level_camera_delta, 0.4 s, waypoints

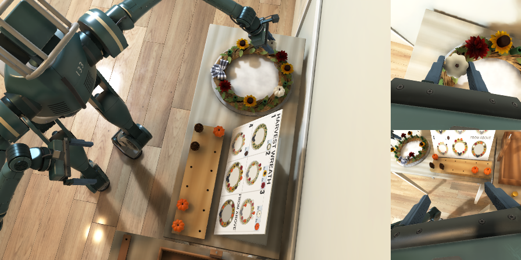R -341 1210 363, 76 65 12, 18 -3 -98, 110. L 283 1476 939, 57 82 -8, -14 0 -99, 45. Base. Camera 2336, -2 93 36, 100 2 0

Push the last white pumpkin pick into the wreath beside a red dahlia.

R500500500 L500502500500500500512 B500500500
